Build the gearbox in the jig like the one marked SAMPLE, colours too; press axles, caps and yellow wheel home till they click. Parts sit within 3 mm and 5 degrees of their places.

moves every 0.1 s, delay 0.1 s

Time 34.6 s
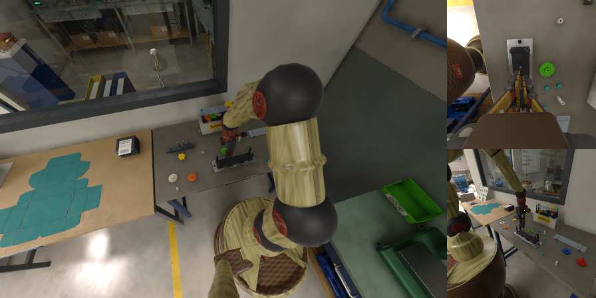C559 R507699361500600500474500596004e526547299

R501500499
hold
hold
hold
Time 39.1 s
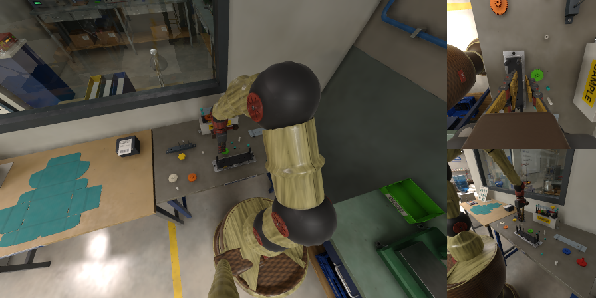C559 R491685367501600500474500596020e521545296

R455481514
R455483514
R454487514
R453489515
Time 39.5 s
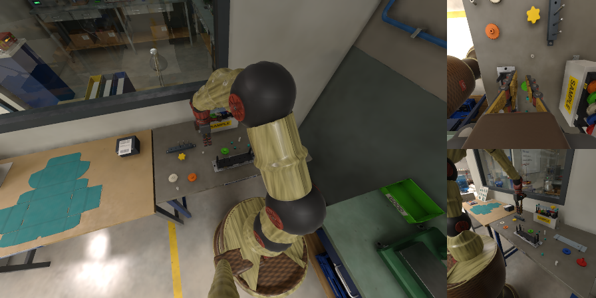C559 R468677374501600500474500597020e513547300

R453492515
R453496515
R453501515
R453507515
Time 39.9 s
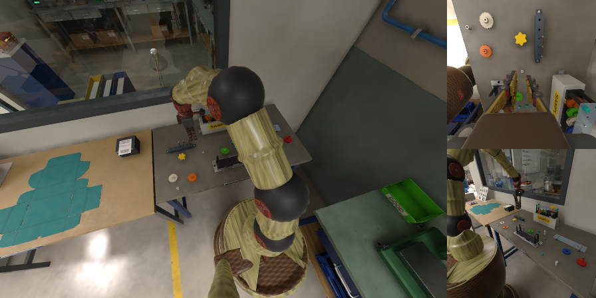C559 R447676381501600500474501596020e502554307

R455515514
R459523513
R467532510
R476539508
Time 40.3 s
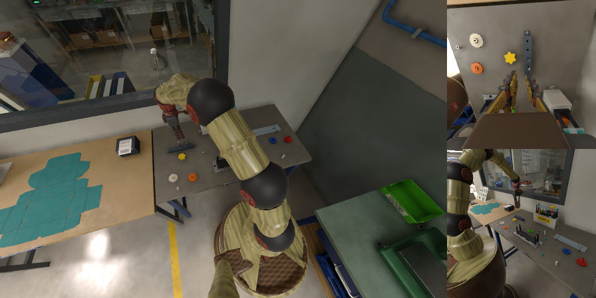C559 R429686387501600499474501596020e490567315

R486544504
R494545502
R499539500
R501530500
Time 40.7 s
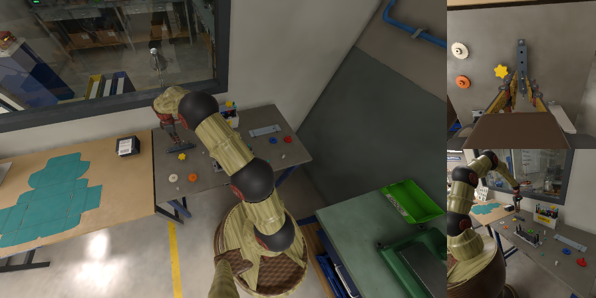C559 R425705388501600499474501596020e483578321

R502519500
R503512499
R502504499
hold
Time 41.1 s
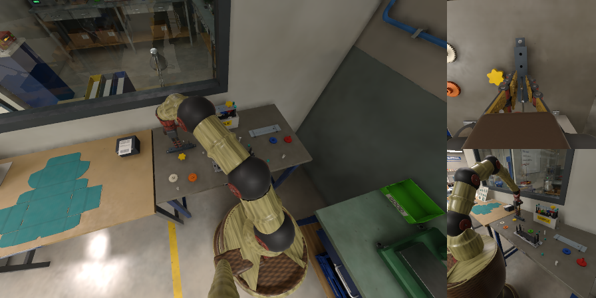C559 R425712388500600500474500596020e482581322

hold
R501498500500500500480
hold
hold
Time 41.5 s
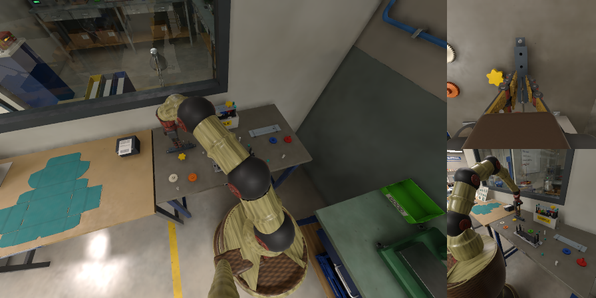C559 R425712388500600500474500596020e482581323

R502498499
hold
hold
hold
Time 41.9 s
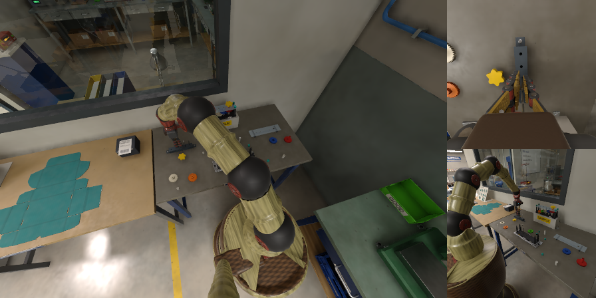C559 R425712388500600500474500596005e482581323

hold
hold
hold
hold
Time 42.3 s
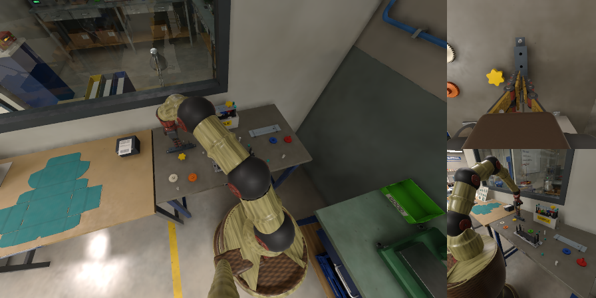C559 R425712388500600500474500596004e482581323

hold
R501488499
R502477499
R503463498
R506455497500500500500
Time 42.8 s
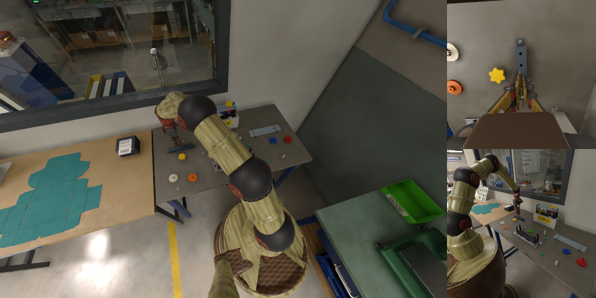C559 R425704388500600500474500596004e484576320

R514452496
R525456493
R536463490
R543471489
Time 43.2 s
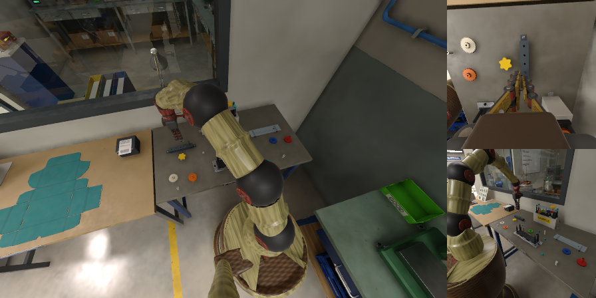C559 R437684385499600501474499596004e493563313

R548480487
R550485487
R551491486
R551495486
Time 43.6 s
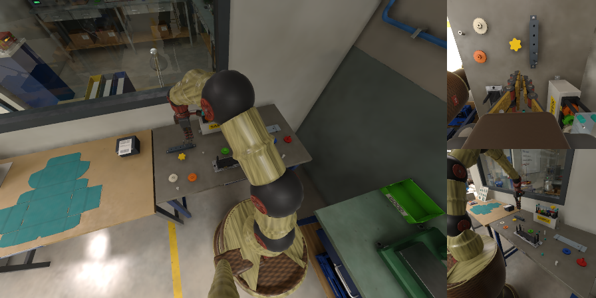C559 R457679379499600500474499596004e506553306

R552498486
R552501486
R552504486
R552506486
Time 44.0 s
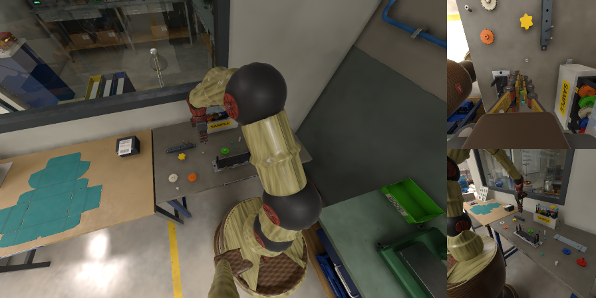C559 R476680374499600500474500596004e517547299

R551508486
R551510486
R550514487
R548516488
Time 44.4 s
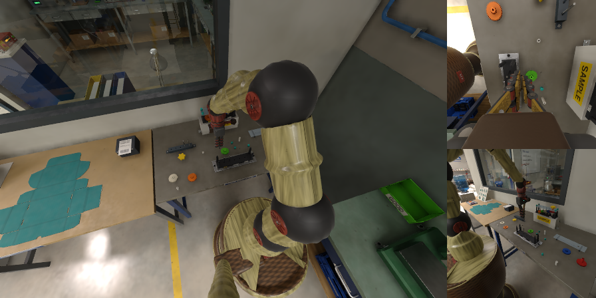C559 R498685369499600500474500596004e525544295

R545520488
R540523489
R531525491
R520523495
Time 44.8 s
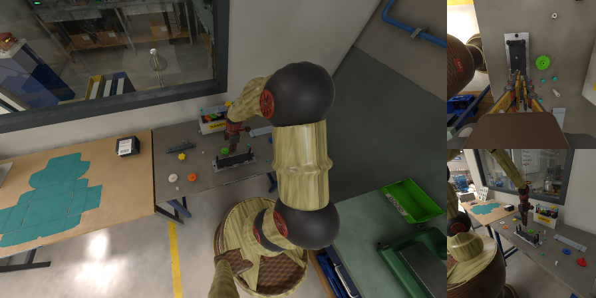C559 R514695364500600500474500596004e530546297

R510518497500500500500
R503511498
R501505499
hold
